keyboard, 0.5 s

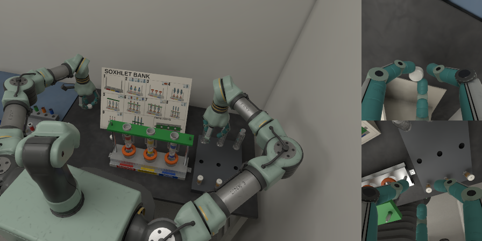R 199 768 631, 0 100 0, 52 0 -85, 46, tips 0 -31 147, 26 15 147, -26 15 147. L -369 936 917, 0 100 0, -69 -1 72, 22, tips 0 17 145, 19 -9 146, -17 -8 146. Base. Camera 1008, 8 74 67, 99 -10 0

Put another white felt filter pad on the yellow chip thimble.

L> d12 r70 s49 e20 x15
